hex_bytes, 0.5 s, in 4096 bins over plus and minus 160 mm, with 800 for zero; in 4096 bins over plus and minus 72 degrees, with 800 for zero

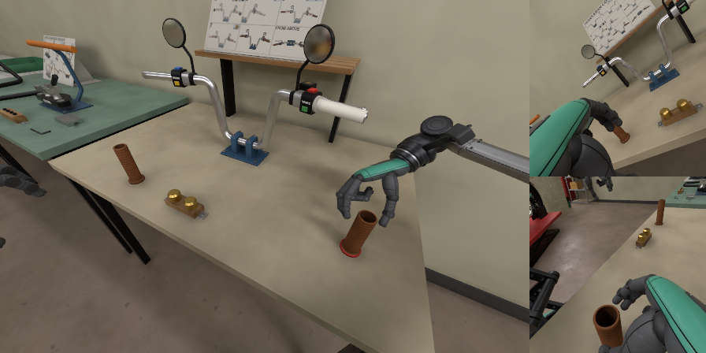R 220 321 262, -18 76 -62, -96 0 28, 57, tips 15 12 124, 24 84 125, 6 83 125, -10 40 66, -21 39 59. L -378 241 189, 13 89 45, -23 46 -86, 66, tips 15 -6 124, 23 -87 126, 7 -87 125, -10 -41 66, -22 -39 59. Base. Head -6 26. Camera 427, 1 64 77, 100 -2 0

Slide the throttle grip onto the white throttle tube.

7BB7F98E67F97F48036547FF7C78008008028008048078007FE7FF8087FC80280D80080080080080080050A800800800800800800800800800800800800800800800800800800800800
